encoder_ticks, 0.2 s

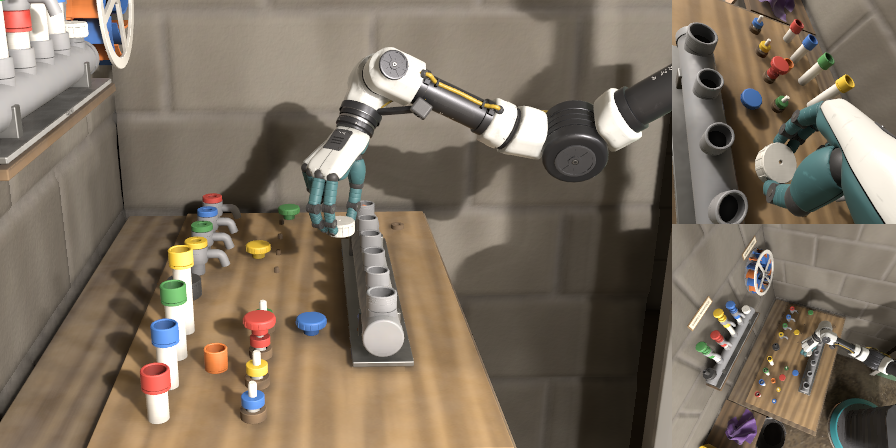R joints 39 33 76 55 -89 -42, 567 -401 132, 0 0 -100, 78 63 0, 37, tips 15 20 124, 24 72 125, 6 72 125, -10 42 56, -22 42 51. Torso joints 357. Base. Camera 829 784 552, -20 -92 -33, -98 21 0
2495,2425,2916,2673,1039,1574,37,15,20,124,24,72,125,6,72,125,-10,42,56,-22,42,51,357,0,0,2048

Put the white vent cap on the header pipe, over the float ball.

2485,2503,2889,2750,1045,1538,22,16,36,121,23,64,124,6,63,123,-11,42,56,-21,41,52,357,0,0,2048
